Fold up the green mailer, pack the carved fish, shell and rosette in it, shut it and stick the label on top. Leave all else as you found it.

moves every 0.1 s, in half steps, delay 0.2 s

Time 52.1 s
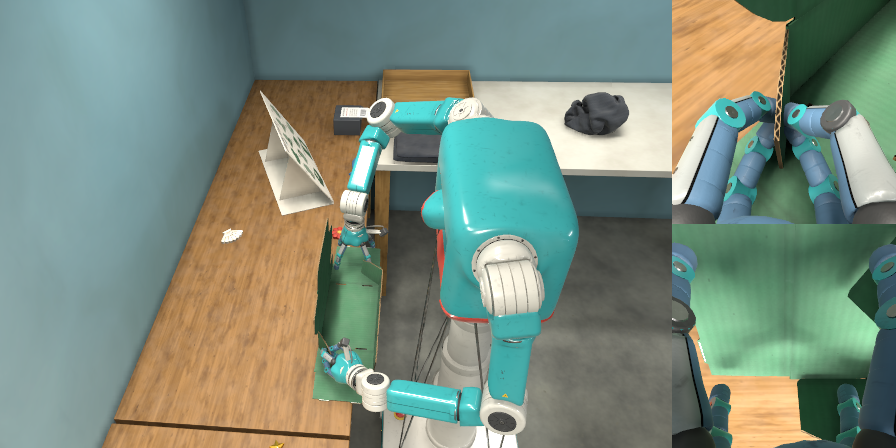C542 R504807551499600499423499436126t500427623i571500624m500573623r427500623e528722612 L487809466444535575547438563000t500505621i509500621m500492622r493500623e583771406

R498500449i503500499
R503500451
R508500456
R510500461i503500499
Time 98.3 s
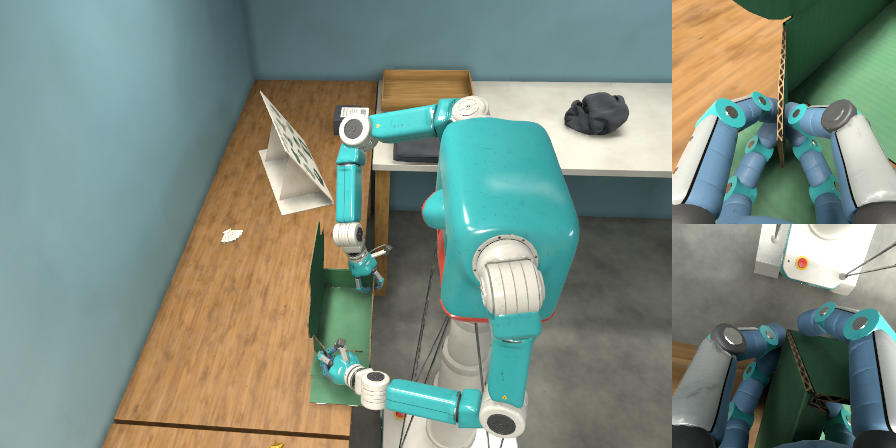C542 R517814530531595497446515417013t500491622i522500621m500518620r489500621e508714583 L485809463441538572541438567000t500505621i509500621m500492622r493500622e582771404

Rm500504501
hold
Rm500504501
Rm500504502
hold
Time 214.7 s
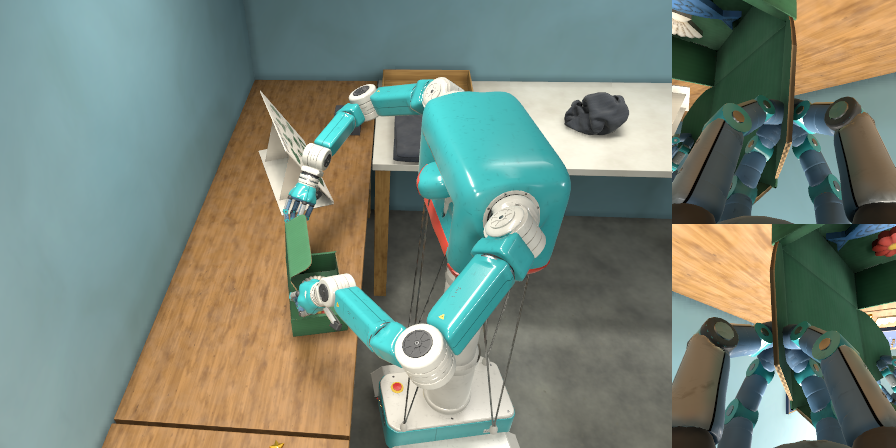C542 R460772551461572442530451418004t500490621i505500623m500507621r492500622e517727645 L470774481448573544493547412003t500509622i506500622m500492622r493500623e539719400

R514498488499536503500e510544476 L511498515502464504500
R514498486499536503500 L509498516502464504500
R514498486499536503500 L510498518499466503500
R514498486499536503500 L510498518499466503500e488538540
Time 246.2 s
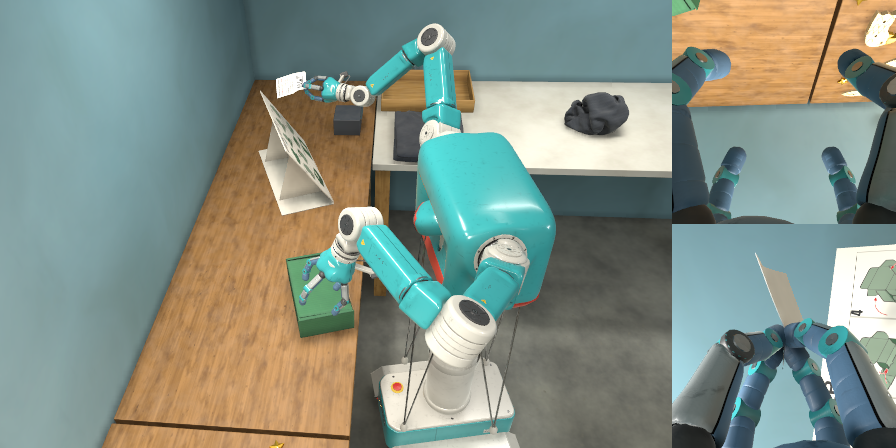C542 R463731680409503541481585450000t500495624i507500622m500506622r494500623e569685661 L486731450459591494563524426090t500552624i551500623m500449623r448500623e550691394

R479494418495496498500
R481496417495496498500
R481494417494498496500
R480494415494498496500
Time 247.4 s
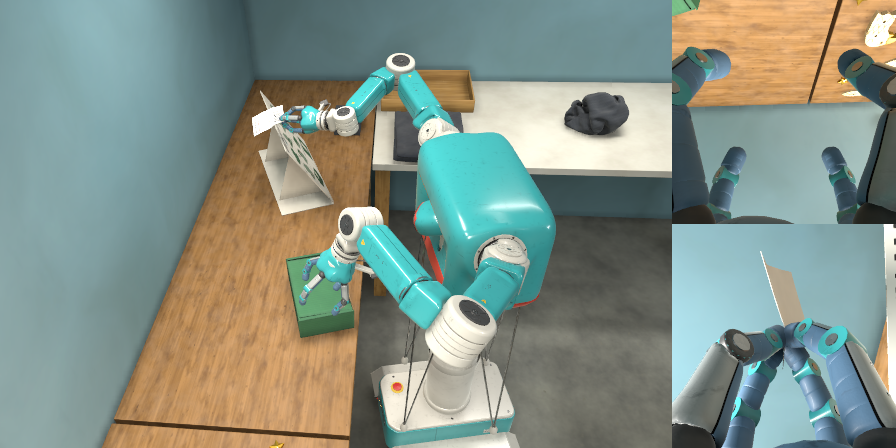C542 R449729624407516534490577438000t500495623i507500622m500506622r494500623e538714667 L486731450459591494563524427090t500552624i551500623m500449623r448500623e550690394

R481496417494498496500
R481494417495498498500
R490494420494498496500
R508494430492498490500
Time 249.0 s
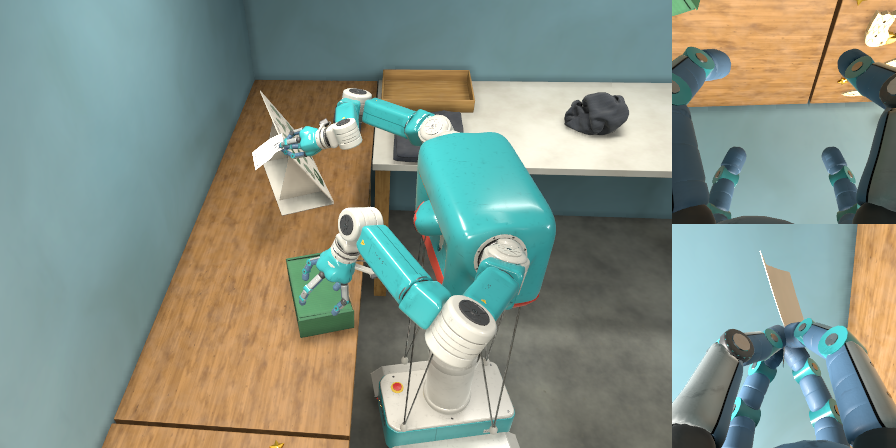C542 R454728590411536528505569428000t500495623i507500622m500506622r494500623e507727645 L486732450459591494563524426090t500552624i551500623m500449623r448500623e550690394

hold
R501492502 L502492499
R502480499e503482501 L502480499e488504498
R502464499e503464501 L503464501e481502495
R502450499e503454501 L502452499e481490497
R503446501e502454499 L502444499e485484500
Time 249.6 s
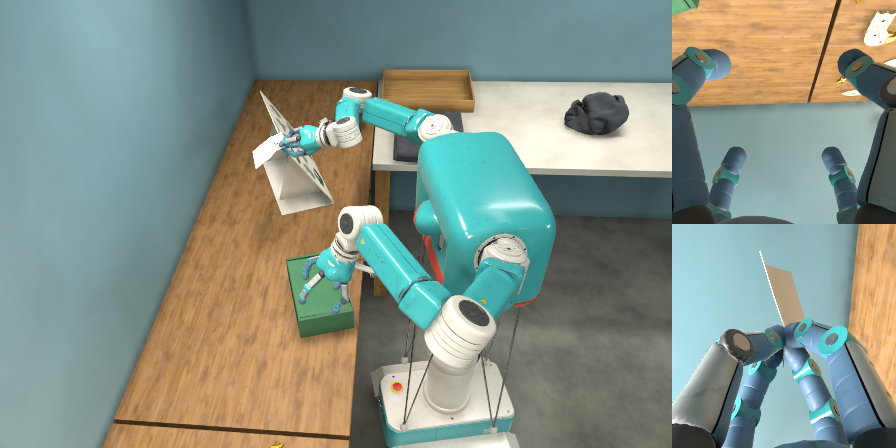C542 R454725591411536528505569428000t500495623i507500622m500506622r494500623e507723645 L486728450459591494563524426090t500552624i551500623m500449623r448500623e548691394

R503448501e500456500 L503448501e486482502
R502454499e500460500 L500454500e487482501
R502456499e500460500 L500456500e486482502
R500462500e503464501 L502464499e487484501
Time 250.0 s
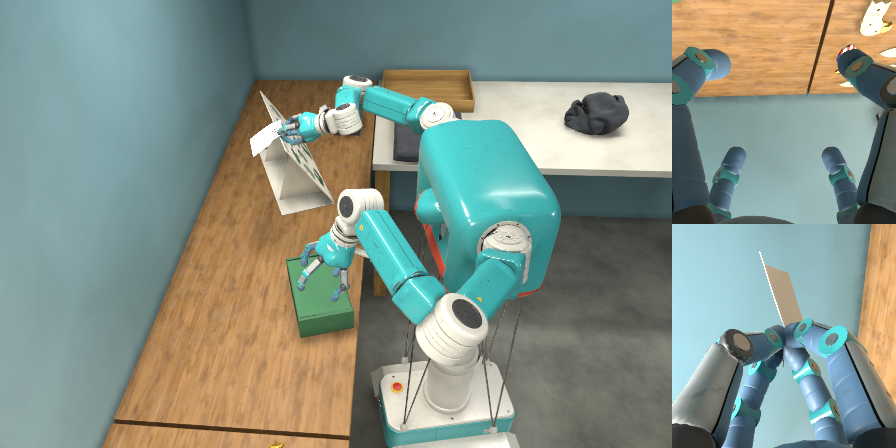C542 R454714591411536528505569428000t500495623i507500622m500506622r494500623e507713645 L486718450459591494563524426090t500552624i551500623m500449623r448500623e545687394

R501478502e503476501 L502478499e489496500
Le492506501
R502498499
hold
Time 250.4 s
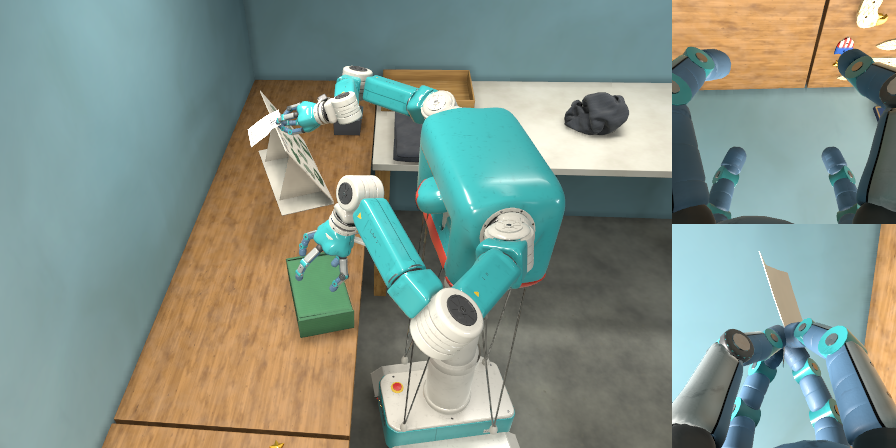C542 R454708591411536528505569428000t500495623i507500622m500506622r494500623e508707645 L486712450459591494563524426090t500552624i551500623m500449623r448500623e543685394

hold
hold
R514522472 Lt500491500i492500500m500508500r508500500
R526550444499498498500e470492465 Lt500488500i488500500m500512500r511500500
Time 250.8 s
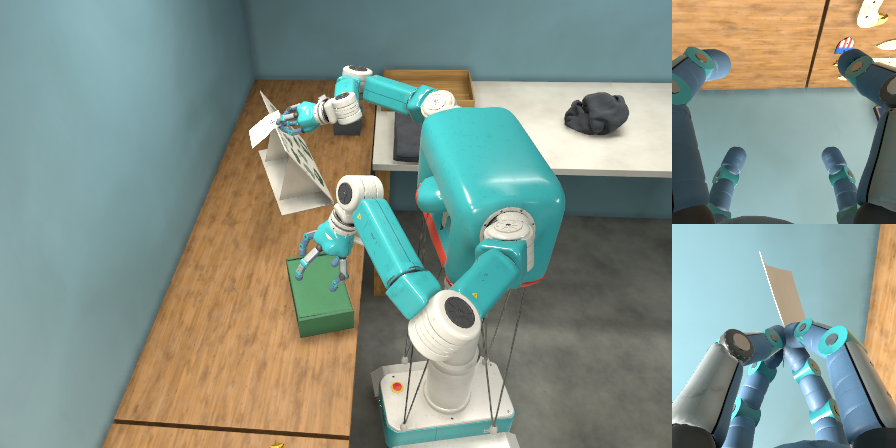C542 R454708590411536528505569428000t500495623i507500622m500506622r494500623e508707645 L486712450459591494563524426090t500552624i551500623m500449623r448500623e543686394

R530560431501496497500e466446456 Li488500500m500512500r511500500
R531560435501498497500i481499488m500484490e465424447 Lt500492500i488500500m500512500r512500500
R535560438498498496500e464426430 Lt500488500i488500500m500512500r512500500
R533562439500498496500e465440415 L503498501t500488500i488500500m500512500r512500500
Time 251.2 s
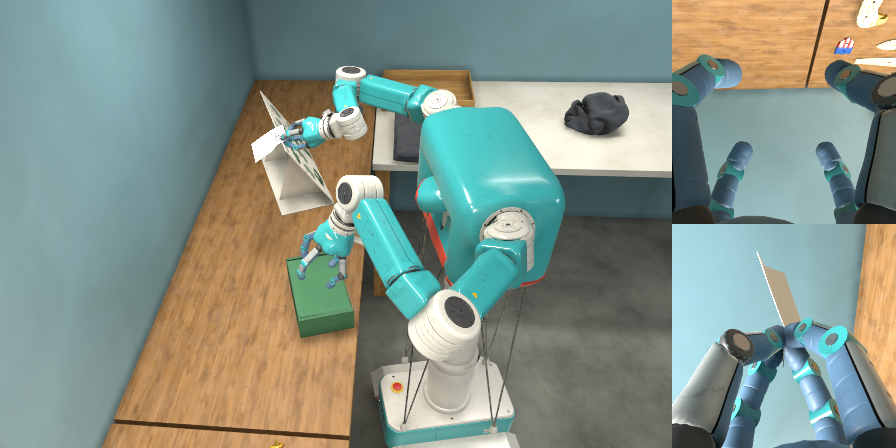C542 R459719579411537527507569428000t500495623i507500622m500506622r494500623e500699635 L486711449459591494563524426068t500541624i540500623m500459623r459500624e543685394

R530560438e464456404 L500500504499502498500t500487500i487500500m500513500r513500500
R530560438500498496500e471474395 L498508510499506498500t500488500i488500500m500512500r513500500
R530560438e476488395 L492524527497514497500t500490496i487500495m500513495r513500495
R532562437498498496500e481504397 L487542547495524493500t500496499i496500499m500504499r504500499
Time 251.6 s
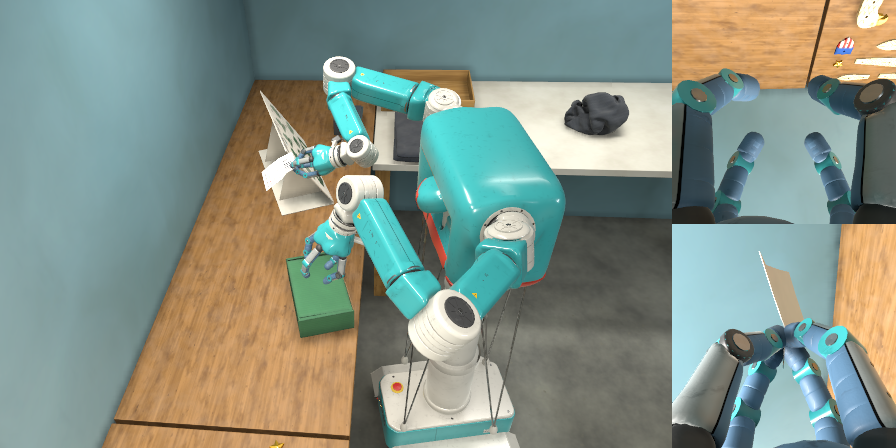C542 R466733565412539526510569428000t500495623i507500622m500507622r494500623e493689614 L485712450460591494563523426039t500526624i527500624m500473624r473500624e542686394

R532560437498498496500e487516401 L479558565494534490500t500493498i491500497m500509497r509500497
R530560436500498496500e495520400 L473572576492542486500t500486494i481500491m500519491r519500491
R530560436501498497500e505508392 L473578581492544486500t500499500i498500500m500502500r502500500
R532560437501496497500e514500388 L475578580493542488500t500506503i507500504m500493504r493500504
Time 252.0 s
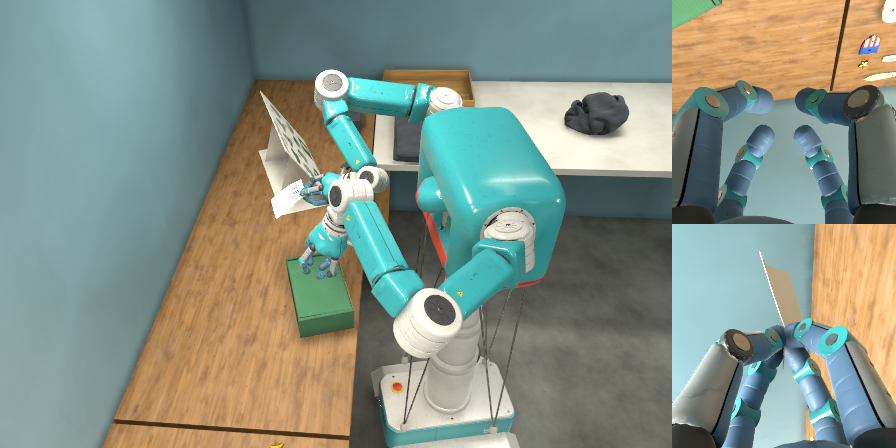C542 R472747550412541524513569428000t500495623i507500622m500507622r494500623e490691591 L482724462465594499547516413019t500517622i516500621m500484621r483500621e531692402

R532558437e521506394 L477576579493542488500
R532558437498498496500e524528408 L475576580495544487500i507500503
R532560437498498496500 L473576581492542486500
R530560438500498496500 L471576581492542486500r499500500
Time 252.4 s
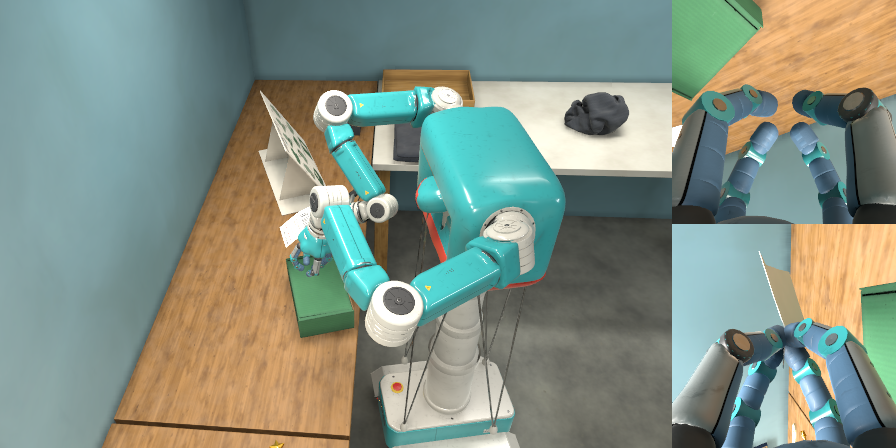C542 R479762536413543523515569429000t500495623i507500622m500507622r494500623e494694568 L476742479475597503517507402023t500519623i518500623m500482623r482500623e519702416

R530560438 L473576581493544488500
R530554442499496498500 L475576580493544488500
R520530464 L475576580493542488500
R508508488 L474576582493542488500
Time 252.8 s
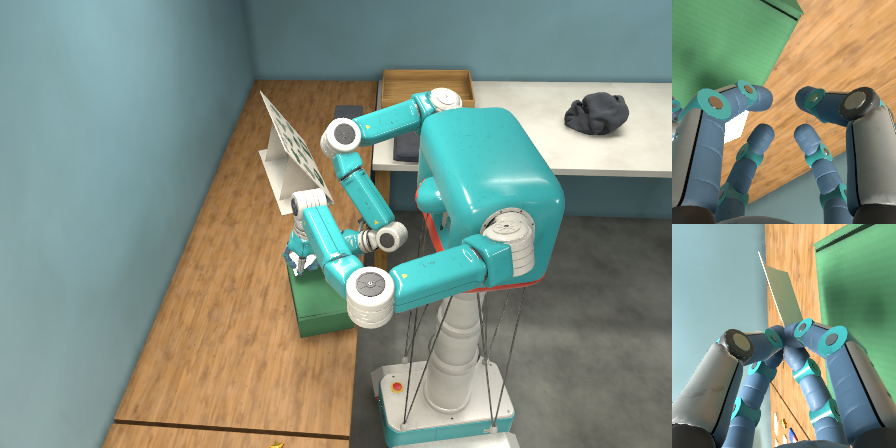C542 R485776522413545522517569429000t500495623i507500622m500507622r494500623e499707555 L470760497487599503484501401025t500520623i520500623m500481623r480500623e511710435

L473574581493542488500
L474568574494540490500
L484542546496524495500
L495512515499508498500
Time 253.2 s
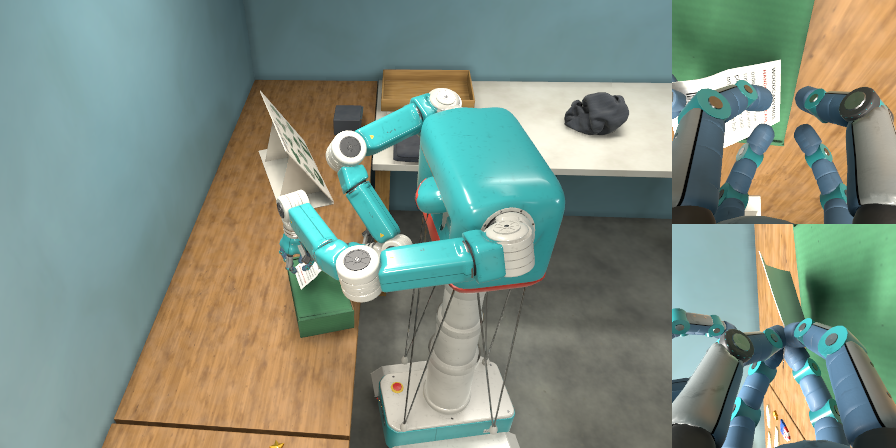C542 R487778519413545521519568429000t500495623i507500622m500507622r494500623e500709554 L464777515499600500454499411025t500520623i520500623m500481623r480500623e509717461

hold
L501496497501500502500
hold
hold
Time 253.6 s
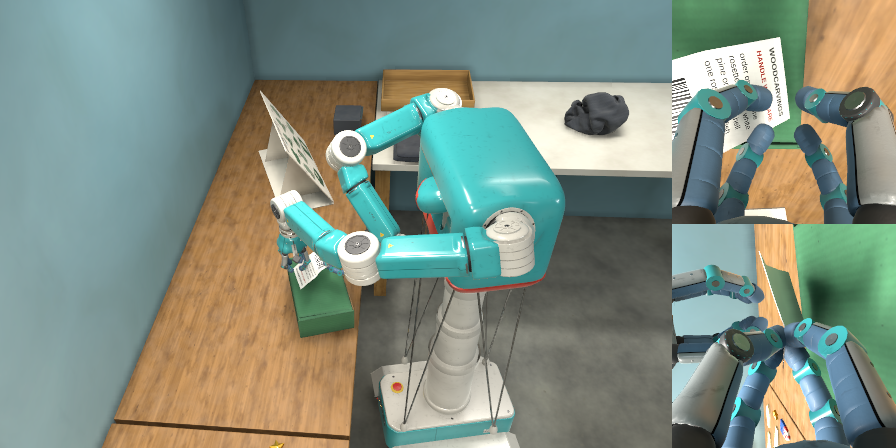C542 R487778519413545521519568429000t500495623i507500622m500507622r494500623e500709554 L463781518501600499447499415025t500520623i520500623m500481623r480500623e509718464

R502512499502506499500i482500489m500485491 L502502499
R502528499504510498500e508536494 L503506501
R504532500504510494500e506538500 L503508503
R504528500504506490500e504526500 L503508503
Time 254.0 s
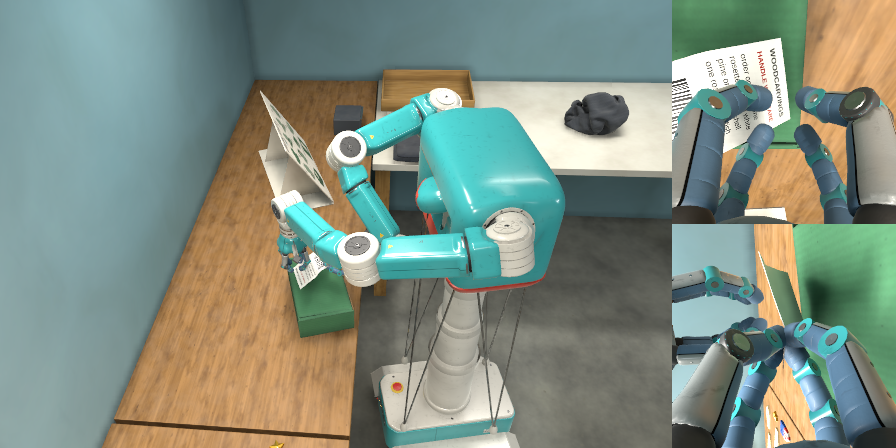C542 R487781519414545524517569430000t500495623i507500623m500507622r494500623e501712553 L463782519500600499447499415025t500520623i520500623m500481623r480500623e509719464

R506524500505502481500e500502500 L507508501
R509520501504502474500e497482499 L507508501
R507516501506500472500e498478496 L512512502
R507514501506500474500e495486504 L517516504
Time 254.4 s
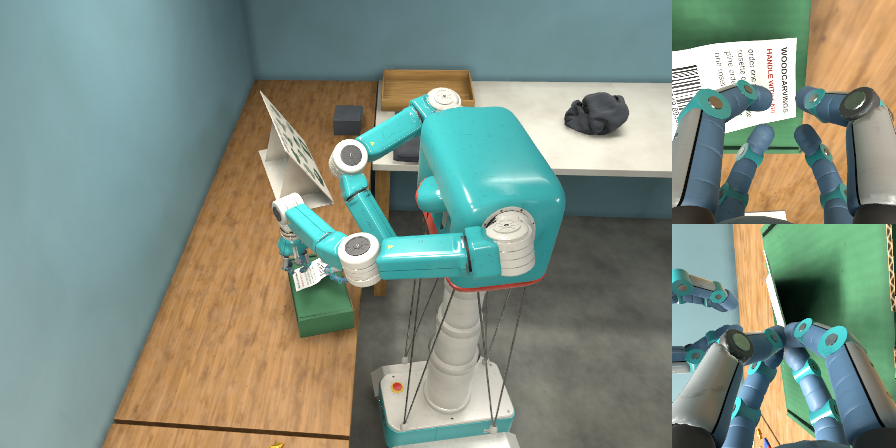C542 R488787519421554529522569431000t500495623i507500623m500507622r494500623e501713553 L463784519500600499447499415025t500520623i520500623m500481623r480500623e510720465

R505508502504500483500 L521520504
L522522506501500497500
L517522504502500495500
L514524503501500491500
